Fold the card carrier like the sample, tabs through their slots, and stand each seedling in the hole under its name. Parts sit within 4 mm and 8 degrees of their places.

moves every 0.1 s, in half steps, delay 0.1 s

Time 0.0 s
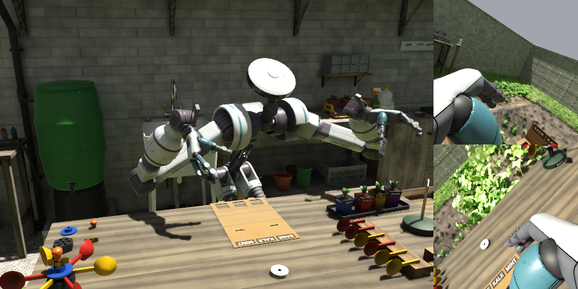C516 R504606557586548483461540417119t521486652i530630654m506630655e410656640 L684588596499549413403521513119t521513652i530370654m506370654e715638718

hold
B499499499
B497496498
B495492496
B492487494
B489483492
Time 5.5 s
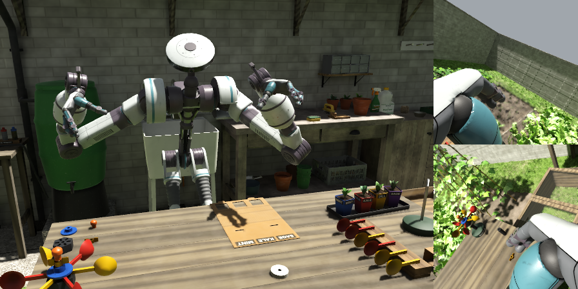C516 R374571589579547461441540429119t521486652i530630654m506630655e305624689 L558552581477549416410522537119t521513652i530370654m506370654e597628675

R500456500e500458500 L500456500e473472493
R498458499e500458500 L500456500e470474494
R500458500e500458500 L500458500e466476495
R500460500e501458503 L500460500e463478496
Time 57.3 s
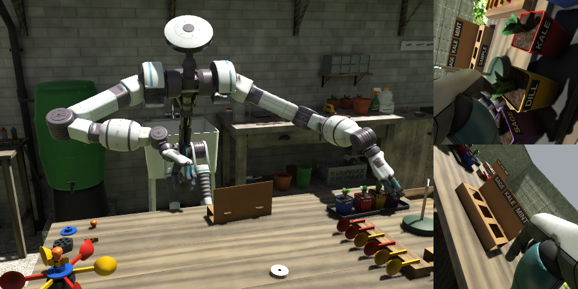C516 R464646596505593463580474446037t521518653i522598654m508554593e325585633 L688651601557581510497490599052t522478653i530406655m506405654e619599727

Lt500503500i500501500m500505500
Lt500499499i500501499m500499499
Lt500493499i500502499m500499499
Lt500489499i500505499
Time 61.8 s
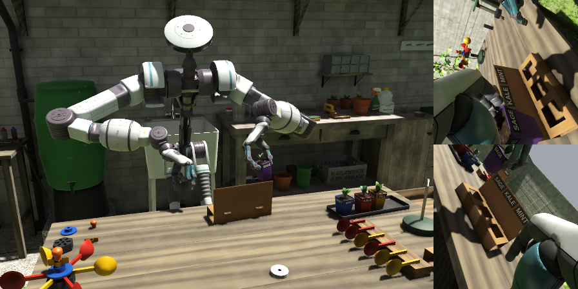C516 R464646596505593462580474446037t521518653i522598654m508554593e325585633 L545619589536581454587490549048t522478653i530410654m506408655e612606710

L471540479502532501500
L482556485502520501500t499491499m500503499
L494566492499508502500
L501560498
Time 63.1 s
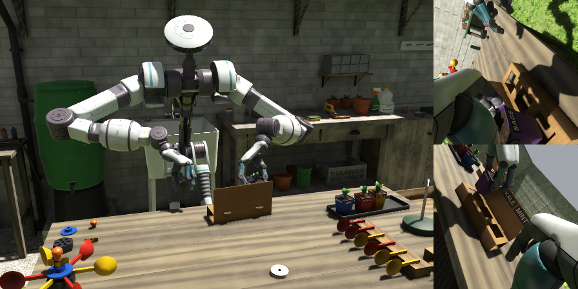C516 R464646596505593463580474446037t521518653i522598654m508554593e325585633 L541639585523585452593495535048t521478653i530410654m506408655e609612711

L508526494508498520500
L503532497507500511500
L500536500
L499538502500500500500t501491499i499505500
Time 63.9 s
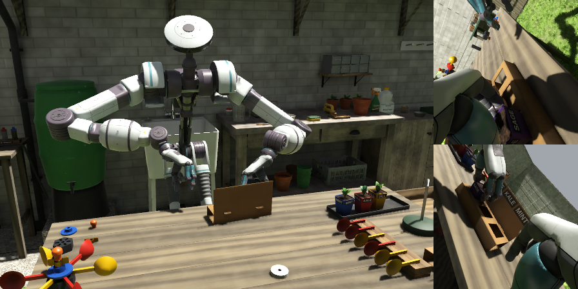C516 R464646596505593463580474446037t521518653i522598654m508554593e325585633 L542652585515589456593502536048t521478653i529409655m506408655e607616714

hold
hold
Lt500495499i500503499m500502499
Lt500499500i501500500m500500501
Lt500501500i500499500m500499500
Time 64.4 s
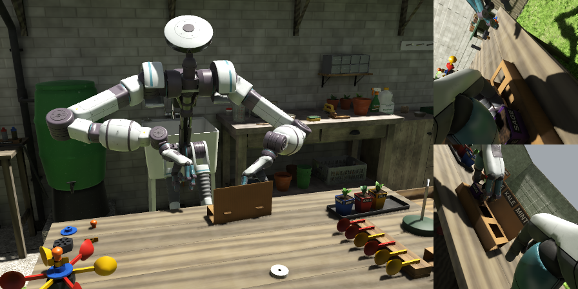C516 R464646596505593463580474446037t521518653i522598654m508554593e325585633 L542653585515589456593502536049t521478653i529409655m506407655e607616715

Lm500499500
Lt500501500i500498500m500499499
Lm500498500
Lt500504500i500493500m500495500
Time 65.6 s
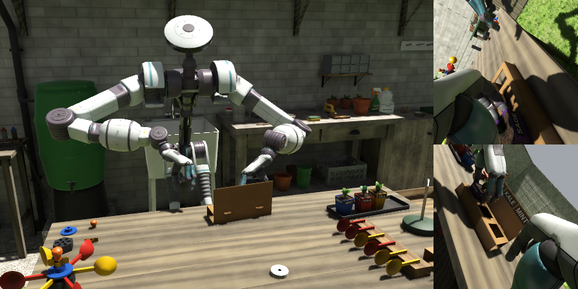C516 R464646596505593463580474446037t521518653i522598654m508554593e325585633 L541650586515589456593502536062t521483653i530399655m506402655e608615714

L492450518i500502500
L493438519
L494426517
L511426517500494500500
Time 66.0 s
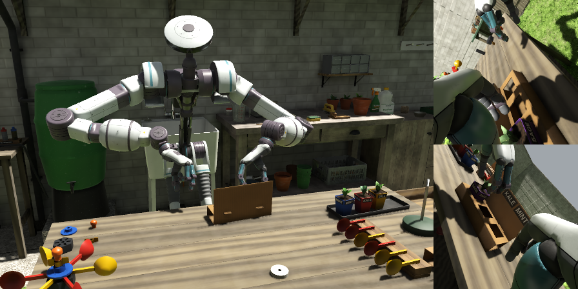C516 R464646596505593463580474446037t521518653i522598654m508554593e325585633 L539636590515589456593502536061t521482653i530401655m506402655e611611714

L541442516501484498500
L569466515501474496500
L584486514501468496500
L592498510501466496500
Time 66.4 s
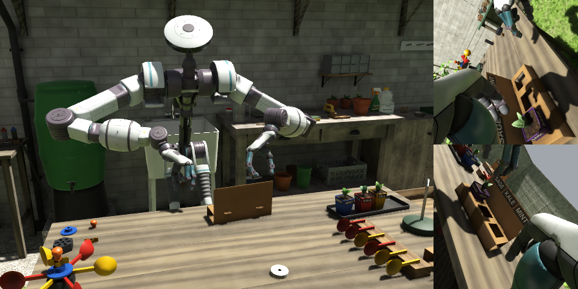C516 R464646596506593463580474447037t521518653i522598654m508554593e325585633 L553628593524588460586500552060t521482653i530401655m506402654e616604721

L595502507501464496500
L594502503502464494500
L591504500502464494500e513478524
L592502496502464494500
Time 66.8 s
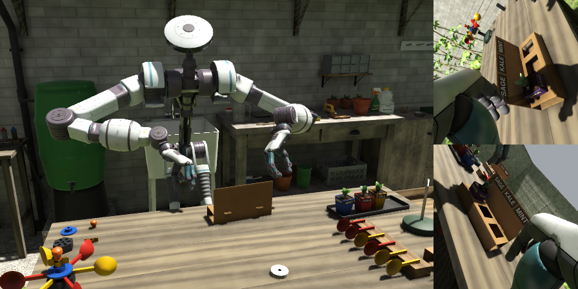C516 R464646596505593463580474446037t521518653i522598654m508554593e325585633 L574628594537588470569497573060t521482653i530401655m506402654e619599728

L594502492502466494500
L593502488502466494500
L591502483500464494500
L591502481500464494500
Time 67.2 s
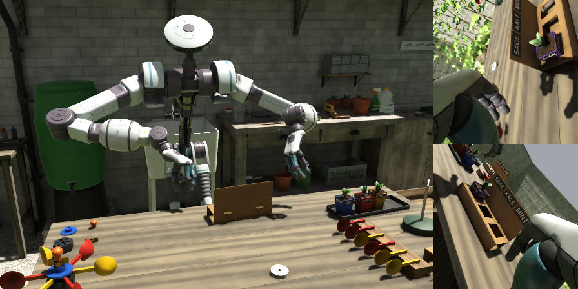C516 R464646596505593463580474446037t521518653i522598654m508554593e325585633 L595628593546587482547494588060t521482653i530401655m506402654e620598729

L591502481502464494500
L594500479502464494500
L594502479502466494500
L592502479502466494500
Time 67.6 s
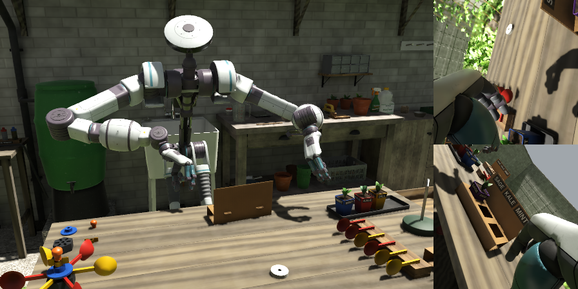C516 R464646596505593463580474446037t521518653i522598654m508554593e325585633 L615628589552585496522491597060t521482653i530401655m506402654e619599724

L592502479501464492500
L592502479501464492500
L592504479502466494500
L589506480502468494500
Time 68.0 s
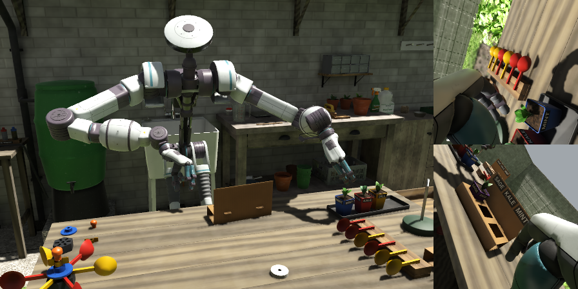C516 R464646596505593463580474446037t521518653i522598654m508554593e325585633 L636629586554583511495490599060t521482653i530401655m506402654e616601715

L582512482502470494500
L562522485500476494500
L537528490499486496500
L515526494501494496500
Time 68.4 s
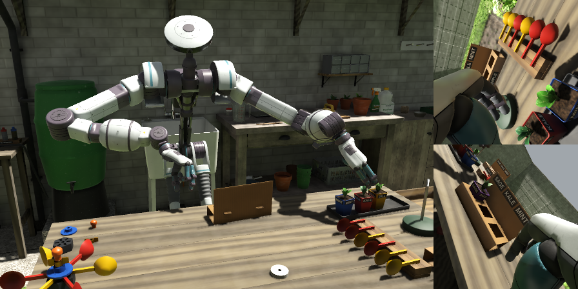C516 R464646596505593463580474446037t521518653i522598654m508554593e325585633 L650633583553582522476489597060t521482653i530401655m506402655e614602708

hold
hold
L498502499
hold
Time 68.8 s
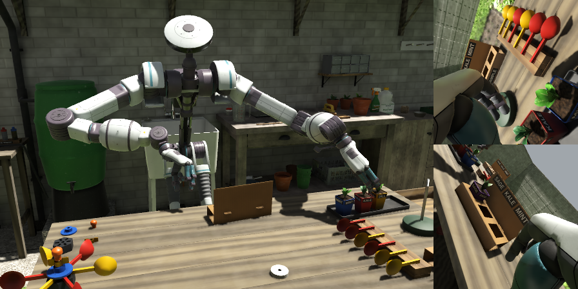C516 R464646596505593463580474446037t521518653i522598654m508554593e325585633 L650634583554581523475489596060t521482653i530401655m506402654e613603707

L500502500
L500504500t500502500i500498500m500498500
L499524504t500505500i500495500m500495500
L497544508500498500500t500509500i500492500m500491500e499508515
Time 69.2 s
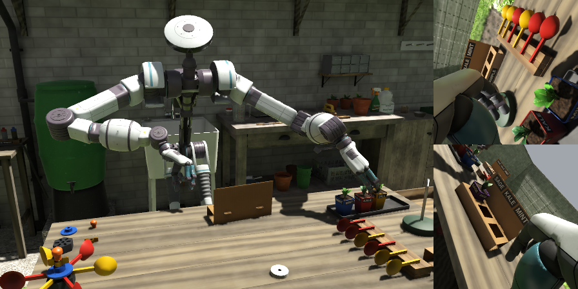C516 R464646596505593463580474446037t521518653i522598654m508554593e325585633 L650636583554581523476489596064t521484653i530399655m506400654e613604708

L497554508t500508500i500493500m500492500
L499550502
L500548500
L500538500
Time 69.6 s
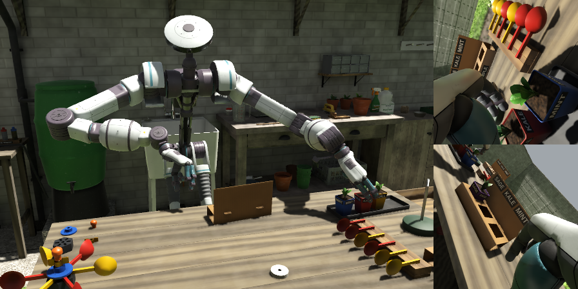C516 R464646596505593463580474446037t521518653i522598654m508554593e325585633 L650648584554581523475489596079t521492653i530393655m506392654e612607710

L498520499
L497508501
hold
hold
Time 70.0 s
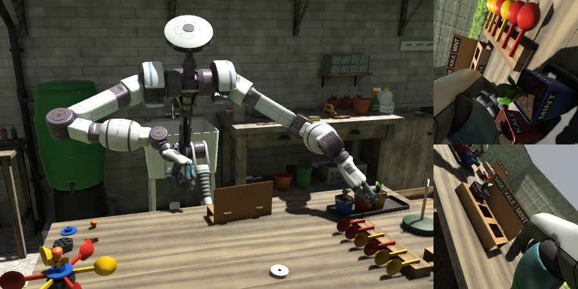C516 R464646596505593463580474446037t521518653i522598654m508554593e325585633 L650650584554581523475489596079t521492653i530392655m506392654e611608710

Lt500498500i500501500m500502500
Lt500495500i500504500m500505500
Lt500492500i500508500m500509500
Lt500489500i500510500m500510500
Lt500490500i500511500m500511500
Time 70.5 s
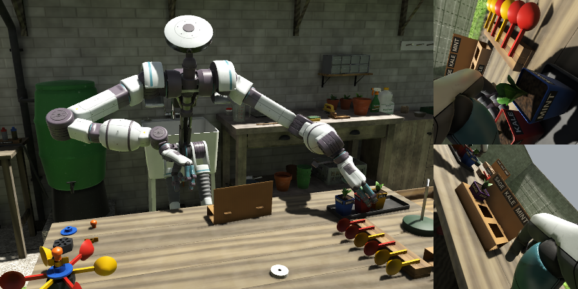C516 R464646596505593463580474446037t521518653i522598654m508554593e325585633 L650650584554581523475489596064t521484653i530400655m506400655e611608710

Lt500491500i500511500m500511500
Lt500491500i500505500m500505500
Lt500501500i500501500m500500499
Lt501497499i500502499m500500499
Lt501494499i500505499m500502499
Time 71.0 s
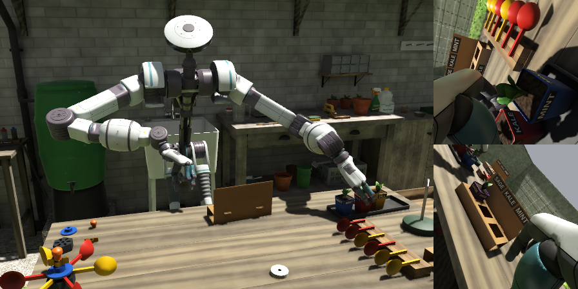C516 R464646596505593463580474446037t521518653i522598654m508554593e325585633 L650650584554581523475489596052t521479653i530407655m506407654e611608710

Lt501491499i500506499m500503500
hold
Lt500490499i499507499m500505500
Lm500505499
Li500507499
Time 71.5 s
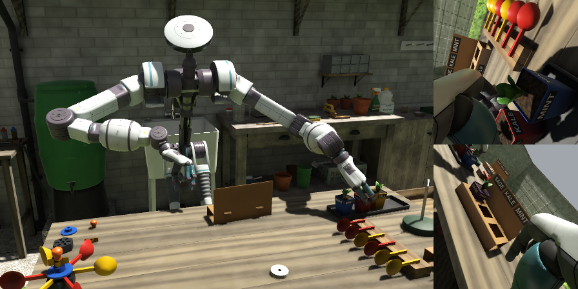C516 R464646596505593463580474446037t521518653i522598654m508554593e325585633 L650650584554581523475489596050t521479653i530408655m506408655e611608710

L502496501
L502480501
L500460500
L498444499500502500500
L497434501500508500500
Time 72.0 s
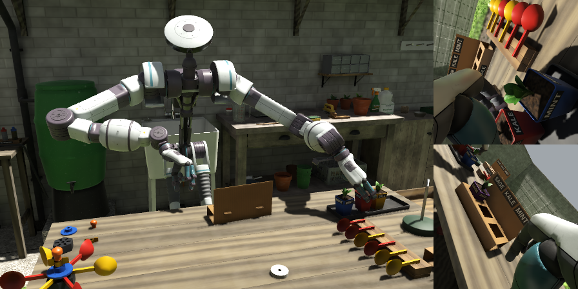C516 R464646596505593463580474446037t521518653i522598654m508554593e325585633 L650645584554581523475489596050t521479653i530408655m506408655e612605710

L499426504500520500500
L498424506500530500500
L496424507500534500500
L489426509500536500500
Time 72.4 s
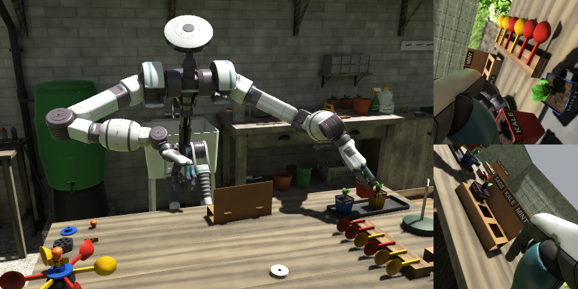C516 R464646596505593463580474446037t521518653i522598654m508554593e325585633 L650629585557581514491489599050t521479653i530408655m506408655e617598715

L461442510500534500500e522466535
L430460514499528502500e517476531
L408480515499520502500
L399494516500514500500
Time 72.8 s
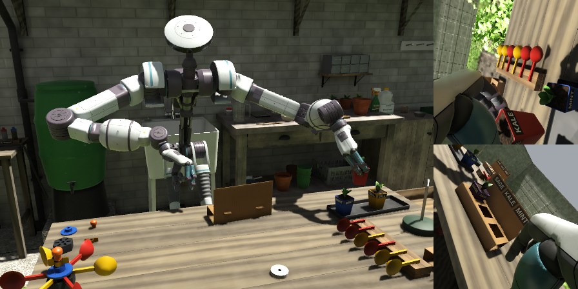C516 R464646596505593463580474446037t521518653i522598654m508554593e325585633 L639618587559581500514490598050t521479653i530408655m506408655e621593722

L395502517502512501500
L393502516502512501500
L394502514501512503500
L393502516501512503500
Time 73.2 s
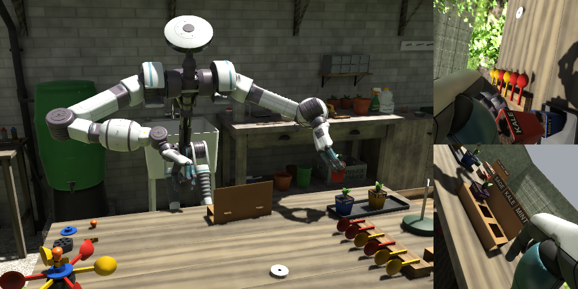C516 R464646596505593463580474446037t521518653i522598654m508554593e325585633 L616618590559581494524489597050t521479653i530408655m506408655e620596723

L393502516499512502500
L394500514500512500500
L395502515502512501500
L395500515502512501500e487516476
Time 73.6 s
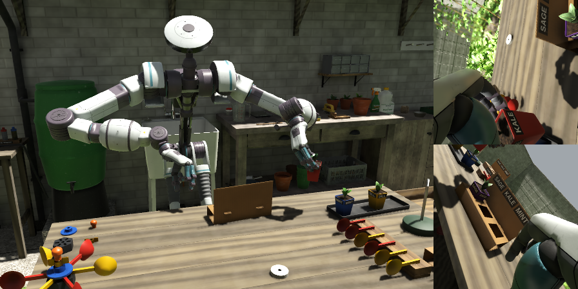C516 R464646596505593463580474446037t521518653i522598654m508554593e325585633 L593618593558581489533490594050t521479653i530408655m506408655e618600720

L395500517500512500500e486518474
L395500515499514502500e481522468
L394504508501518503500e479526463
L398498501500522500500
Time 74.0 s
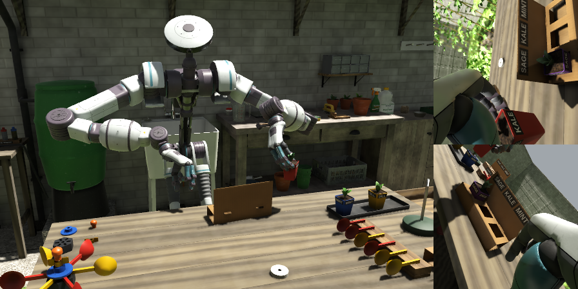C516 R464646596505593463580474446037t521518653i522598654m508554593e325585633 L570619596556581483542490590050t521479653i530408655m506408655e614605713

L404500490500530500500
L413502483502534501500
L426498476500536500500
L433500473500538500500
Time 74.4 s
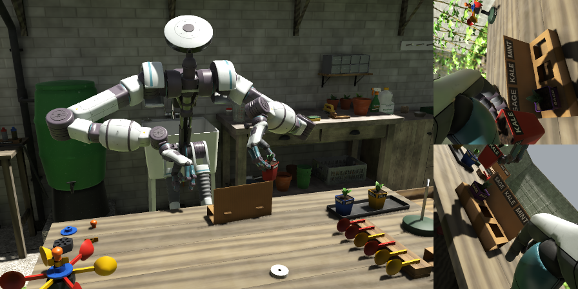C516 R464646596505593463580474446037t521518653i522598654m508554593e325585633 L549618593551581471561489578050t521479653i530408655m506408655e609608705

L436498470499538502500
L438498470501538503500
L438500472501538503500
L440502471500536500500
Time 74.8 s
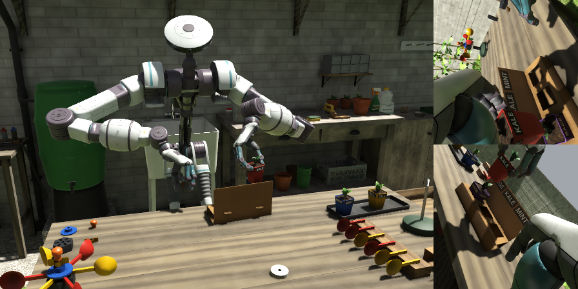C516 R464646596505593463580474446037t521518653i522598654m508554593e325585633 L535618586541581458581489557050t521479653i530408655m506408655e606609697

L442520472500534500500
L452538473499530502500
L472558482499518502500
L493568491
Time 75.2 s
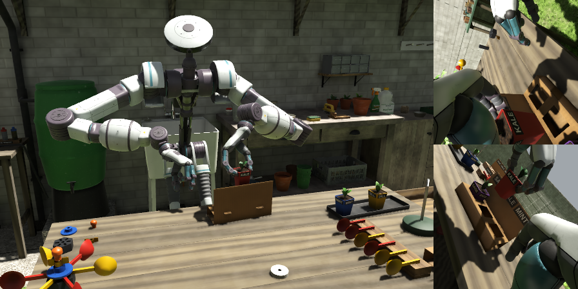C516 R464646596505593463580474446037t521518653i522598654m508554593e325585633 L523624580530581450592489537050t521479653i530408655m506408655e602612693

L501562498
L502546501
L500522500
L500506500
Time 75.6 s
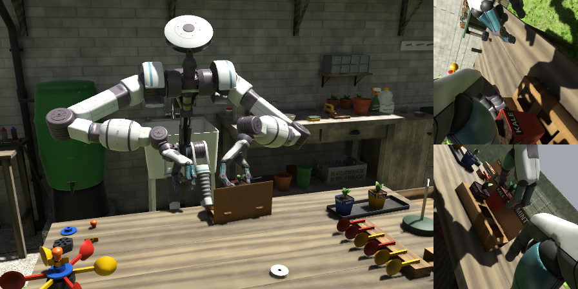C516 R464646596505593463580474446037t521518653i522598654m508554593e325585633 L523636579529581450593489536050t521479653i530408655m506408655e601616696

hold
hold
L502510501500502500500
L502524501500504500500
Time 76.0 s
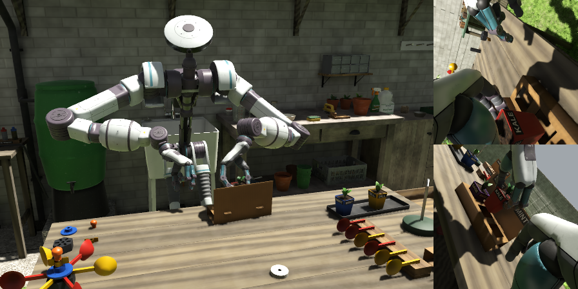C516 R464646596505593463580474446037t521518653i522598654m508554593e325585633 L523637579529581449593489536050t521479653i530408655m506408655e601616696

L501534503
L499538502
L500542500
L500540500
